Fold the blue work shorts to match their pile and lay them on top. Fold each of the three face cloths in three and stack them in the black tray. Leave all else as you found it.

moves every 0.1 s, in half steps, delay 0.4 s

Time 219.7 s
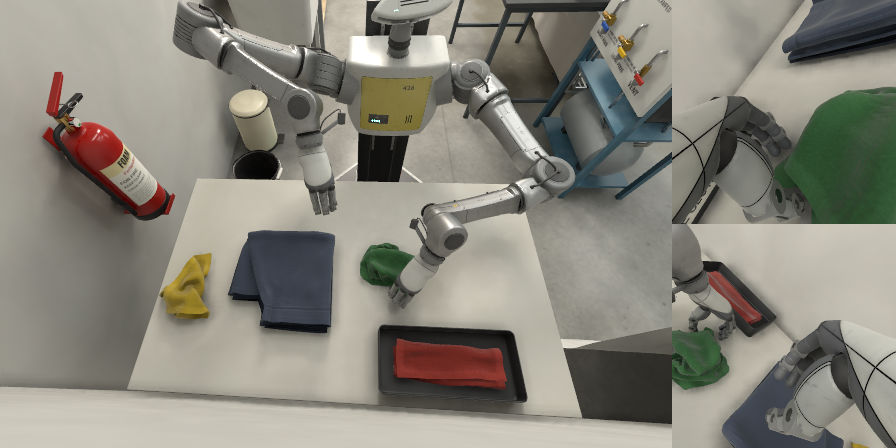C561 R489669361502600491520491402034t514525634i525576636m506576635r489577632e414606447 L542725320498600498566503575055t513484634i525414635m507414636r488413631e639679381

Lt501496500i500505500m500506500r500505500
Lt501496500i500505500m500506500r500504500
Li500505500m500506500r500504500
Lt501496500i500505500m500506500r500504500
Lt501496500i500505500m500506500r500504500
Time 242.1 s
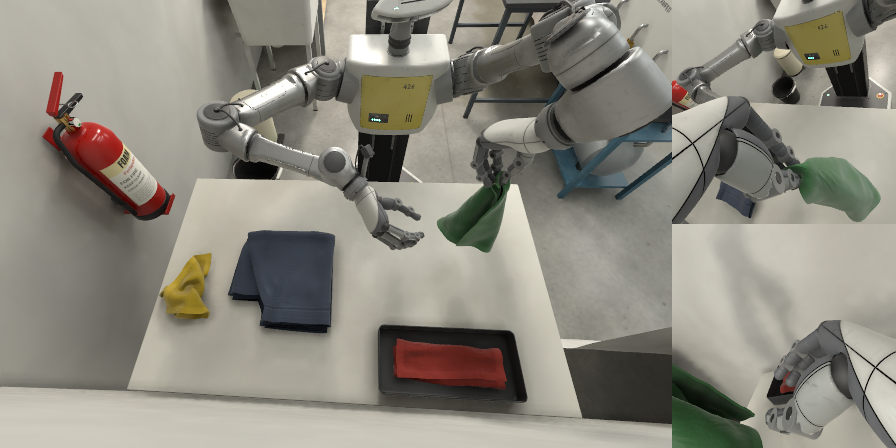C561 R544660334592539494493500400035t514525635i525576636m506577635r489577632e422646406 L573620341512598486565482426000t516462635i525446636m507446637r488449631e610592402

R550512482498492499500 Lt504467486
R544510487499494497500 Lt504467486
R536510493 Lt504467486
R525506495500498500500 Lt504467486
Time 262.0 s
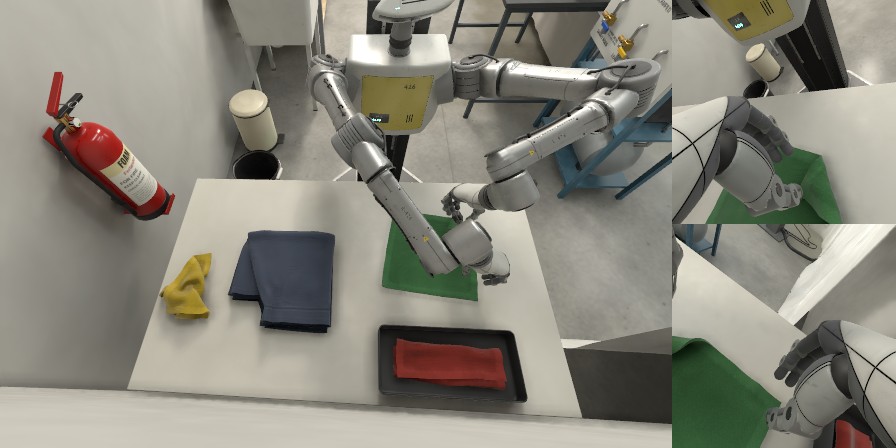C561 R587702323491600500599509494034t514526634i525576635m507576636r489576631e509640385 L588702369507599490559488420034t514474634i525424635m506424635r488423631e660624403

R475484513498512493500m500499500r500497500 L498498499498486499500t499505500i500495500m500495500r500495500
R461474517495518490500t501509498i500496499m500497499 L496498499499478497500t499508500i500492500m500492500r500492500
R453470523494524487500t500501500i500499500m500498500r500499500 L496498499497474497500t498510500i500490500m500490500r500490500
R447470527494528486500t500503500i500499500r500499500 L497498497497470497500t498511500i500489500m500490500r500490500e505492510
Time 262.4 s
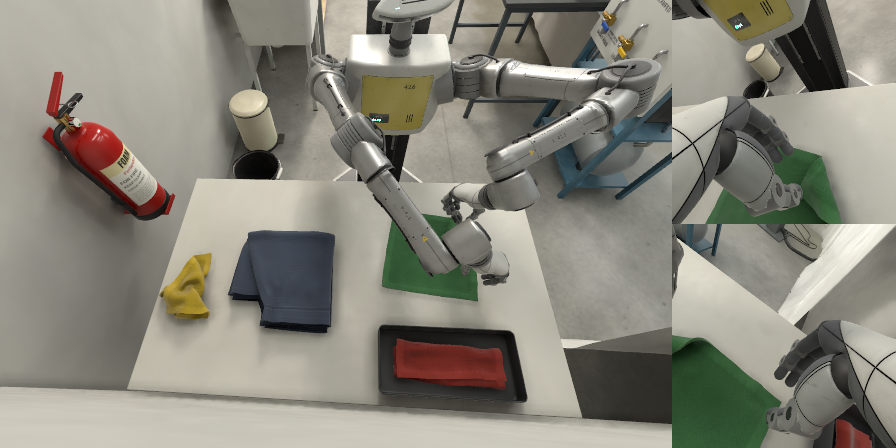C561 R586702323492600500599508493033t515526634i525576635m507576636r489576631e507639385 L588702369507599490560488421034t514475634i525424635m506424635r488423631e660624403

R446470531495530484500t500510498i499495499m500497499 L497498495497468497500t498511500i500489500m500489500r500489500
R448472532497530484500t500498500i500499500m500499500 L497498495499468497500t498511499i500489500m500489500r500489500
R450474532496530486500 L497498495497468497500
R454478533497528489500 L497498497497470497500
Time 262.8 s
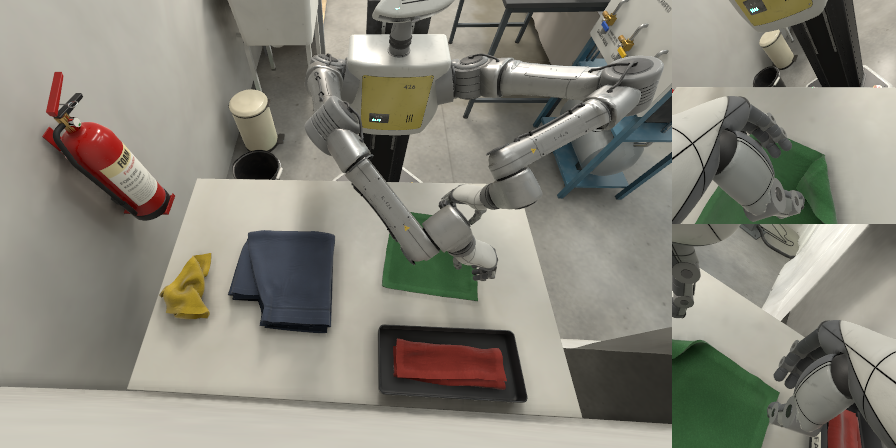C561 R578697327500600497597500477027t515530634i525574635m507573635r489574631e490625387 L587702368511599490573485433057t513486634i525412635m507412635r488412631e662623405

R456478534497528489500m500501500 L497498497497470497500e501488509
R457482535497530491500 L497500497497472497500
R459486535498530493500 L497500497499472497500
R466490535499528496500 L497500497499474497500
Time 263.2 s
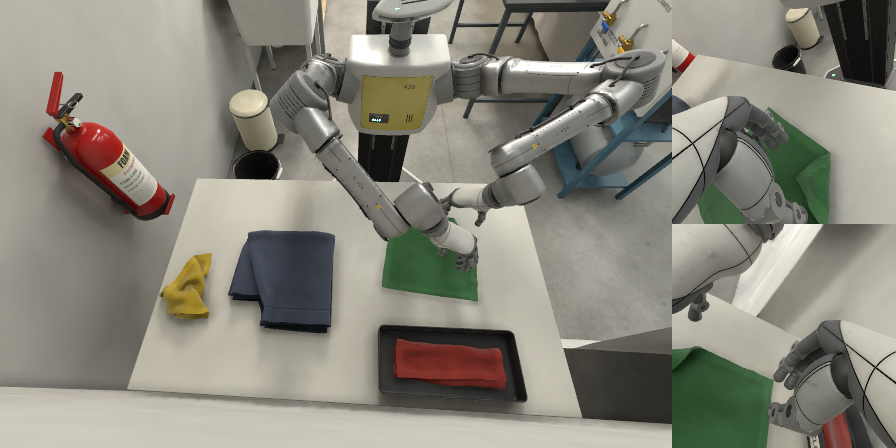C561 R568692332509599493590489457027t515529634i525572635m507572635r489573631e475614394 L587702367515599492585483451078t511496633i525402635m507402635r488401631e663621407

R472494535501528496500 L497498495497474497500
R476498536501530498500 L497500497497476497500
R477498539503530499500 L496500499499476497500e493486502
R476500541503528499500 L496502499499476497500
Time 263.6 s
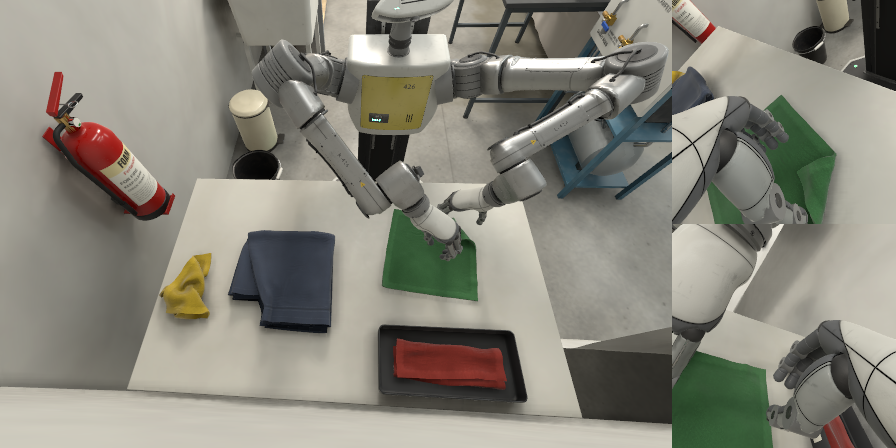C561 R561689339513599489578483440028t515529634i525572635m507573635r489573631e470602402 L587703365518598494593481469079t511496633i525402635m507402635r488401631e664619409

R476502541503528499500e532460538 L495502496499476496500
R476506541502530501500e535466536 L494506498499478496500
R478508541504530501500e536468532 L495506496499478496500
R480510542504530501500e539472529 L494508498499478497500
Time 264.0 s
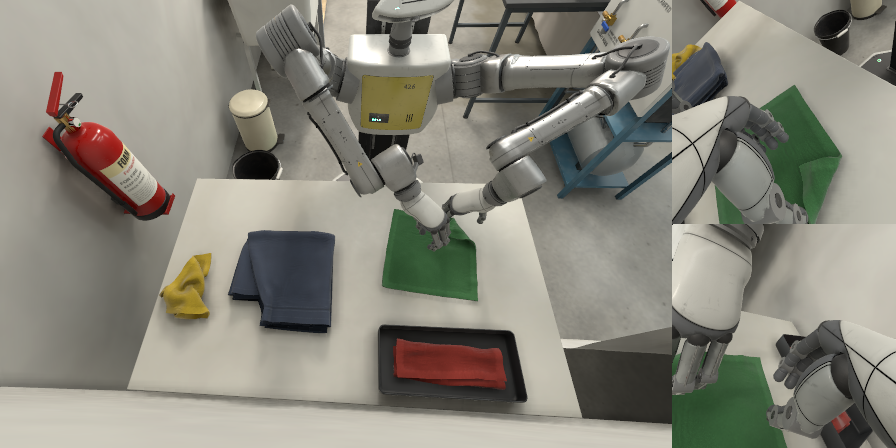C561 R556689346513598487563482425028t515529634i525572635m507573635r489573631e476591411 L587703365521598497597479486079t511496633i525402635m507402635r488401631e663616410

R483512545504532501500e540476527 L494508498499478497500
R483514547504532501500e540480525 L492508498499478496500
R485516548504532501500e541484524 L494510498499480496500
R487518548506532502500e543488518 L492510498499480496500
